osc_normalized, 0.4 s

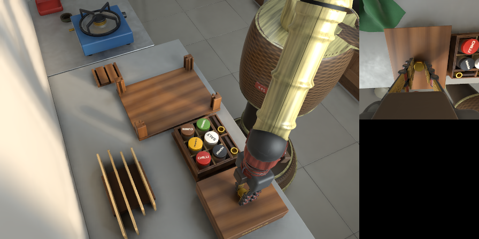R 578 193 103, 0 0 -100, -39 -92 -1, 28. Base. Camera 935 281 917, -42 -40 -82, -69 72 0

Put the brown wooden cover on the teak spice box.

[-0.076, -0.166, 0.488, -0.002, -0.003, -0.702, 0.71, 0.000, 0.000, 0.000]
